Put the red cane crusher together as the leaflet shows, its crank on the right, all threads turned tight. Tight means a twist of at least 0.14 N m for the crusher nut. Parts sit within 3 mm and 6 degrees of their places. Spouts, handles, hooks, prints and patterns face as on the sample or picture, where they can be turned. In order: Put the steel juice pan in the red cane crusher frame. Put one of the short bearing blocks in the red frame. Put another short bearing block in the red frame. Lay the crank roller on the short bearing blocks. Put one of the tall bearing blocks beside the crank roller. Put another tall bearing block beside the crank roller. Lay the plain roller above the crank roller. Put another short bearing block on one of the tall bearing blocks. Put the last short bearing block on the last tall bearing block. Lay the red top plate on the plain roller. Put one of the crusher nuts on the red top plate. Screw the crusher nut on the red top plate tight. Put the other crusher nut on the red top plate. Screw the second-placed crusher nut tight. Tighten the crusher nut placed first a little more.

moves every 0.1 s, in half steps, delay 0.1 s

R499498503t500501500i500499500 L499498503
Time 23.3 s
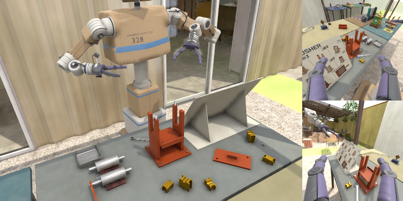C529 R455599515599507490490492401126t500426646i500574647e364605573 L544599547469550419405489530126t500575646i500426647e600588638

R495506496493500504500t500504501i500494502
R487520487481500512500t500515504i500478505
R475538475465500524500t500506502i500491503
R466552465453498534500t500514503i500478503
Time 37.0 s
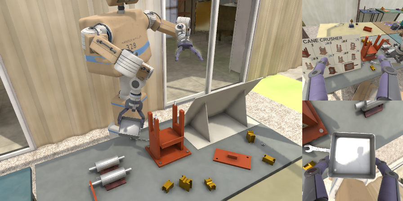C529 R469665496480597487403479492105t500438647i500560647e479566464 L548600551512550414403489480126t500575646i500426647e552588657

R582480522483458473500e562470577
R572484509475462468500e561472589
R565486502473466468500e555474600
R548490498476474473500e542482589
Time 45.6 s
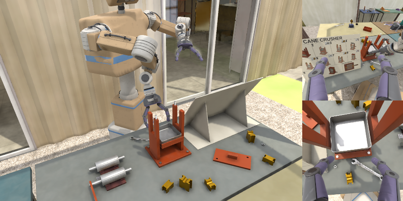C529 R499660486521590462403514479092t500445646i500554647e489560477 L548600551512550414403489480126t500575646i500426647e552588657

R494506520518562477500t500503500i500488500
R495510522520564476500t500505500i500488500
R494510520519564478500t500508500i500488500
R494512520519562478500t500509500i500488500
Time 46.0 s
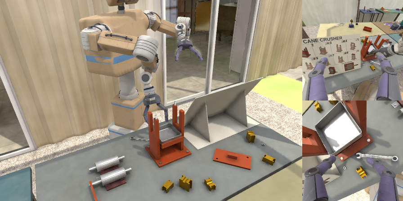C529 R499662491520591464408530526072t500451646i500539647e489562478 L548600551512550414403489480126t500575646i500426647e552588657

R494512520519564478500t500509500i500488500
R494512520518564479500t500508500i500495500e499516506
R495510522518564479500t500511500i500495500e506502517
R493512523518566479500t500512500e507502515
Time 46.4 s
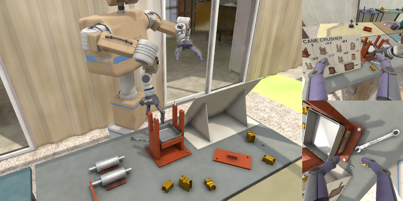C529 R498665495518593468435536567050t500463646i500530647e489565480 L548600551512550414403489480126t500575646i500426647e552588657

R492510521518564479500t500502499i500494499
R492512521518566479500t500504499i500490498
R494512520517566482500i500498500
R495512522517566482500t500507499i500496499
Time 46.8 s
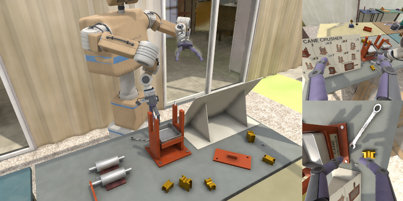C529 R497668500517594471478532592036t500470645i500522646e489569480 L548600551512550414403489480126t500575646i500426647e552588657

R494510520517564482500t500502501i500505501
R494510520515564483500t500500501i500505501e497516499
R494510520515566483500e506502513
R495510522515566483500e506502513
